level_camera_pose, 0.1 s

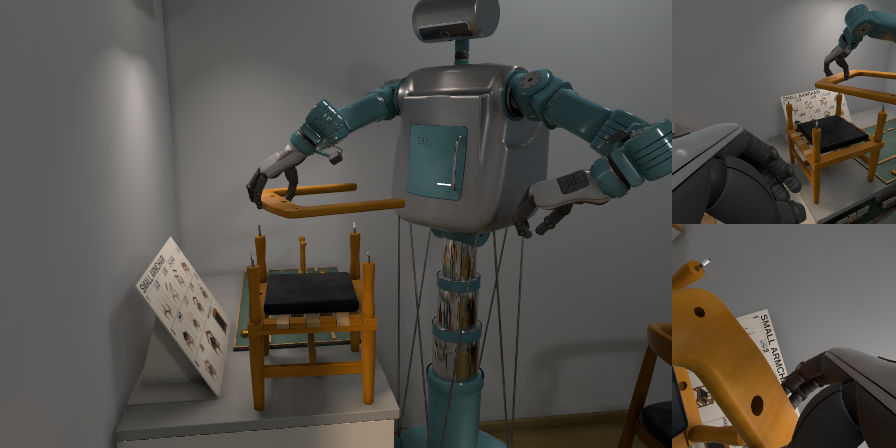R -146 224 1251, -16 91 38, -92 0 -40, 53, tips 14 12 125, 23 81 125, 6 81 125. L 331 213 903, -9 80 60, 100 6 7, 8, tips 15 -35 124, 24 -58 125, 6 -59 125. Base. Camera 1387, 0 22 98, 100 1 0
R463556563484591538408500460053t500500500i500500500m500500500 L583553476491580560600506507008t500500500i500500500m500500500 B500500500

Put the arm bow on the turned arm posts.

R466556553483591537409500458039t501540489i498478496m500480495 L583553476490580560600506507008t500500499m500500499
